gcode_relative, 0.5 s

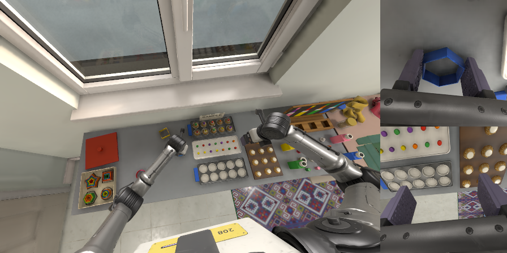R 320 -340 236, 0 0 -100, 0 -100 0, 94. L 385 20 20, 0 0 -100, -56 -83 0, 57. Head -12 69. Camera 215 -11 839, 35 -7 -93, -20 -98 0

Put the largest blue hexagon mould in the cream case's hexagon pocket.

T2 G91 G1 X-0.7 Y2.1 Z19.7 A0.0 B0.0 C0.0 S54.4
